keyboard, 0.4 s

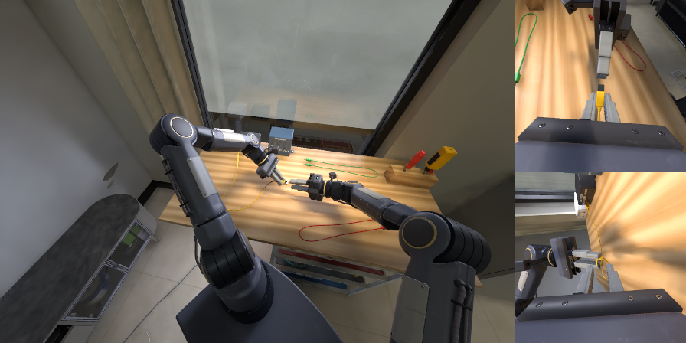R 157 592 456, -84 34 43, 30 94 -15, 24. L 107 603 482, 64 69 -32, -45 0 -90, 14. Base. Camera 702, 0 75 67, 100 0 0

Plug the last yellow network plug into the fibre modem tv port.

R> d29 r12 s15 i19 q8 l9 L> a41 w38 k2 q10 j7 x14
